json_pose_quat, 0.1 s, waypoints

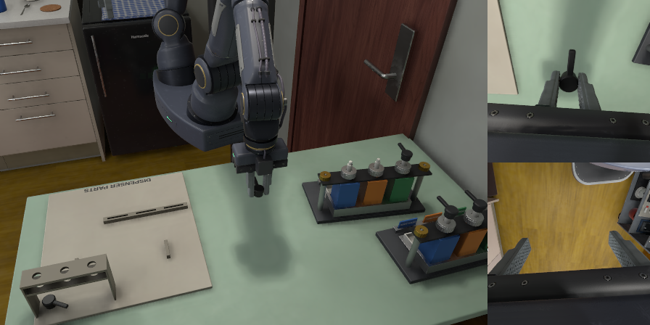R 251 -279 304, 0 0 -100, 0 100 0, 110. L 148 592 142, 1 1 -100, -97 25 0, 24. Base. Camera 510 1196 775, -37 -69 -62, -88 47 1
{"right": {"position": [0.251, -0.279, 0.304], "rotation": [0.001, 0.000, -1.000, 0.000], "gripper": 0.110}, "left": {"position": [0.148, 0.592, 0.142], "rotation": [0.005, -0.613, 0.790, 0.001], "gripper": 0.024}, "base": [0.000, 0.000, 0.000]}

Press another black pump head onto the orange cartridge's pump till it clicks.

{"right": {"rotation": [0.000, 0.000, -1.000, 0.000]}, "left": {"position": [0.095, 0.602, 0.157], "rotation": [0.003, -0.606, 0.795, 0.003], "gripper": 0.000}, "base": [0.000, 0.000, -0.001]}
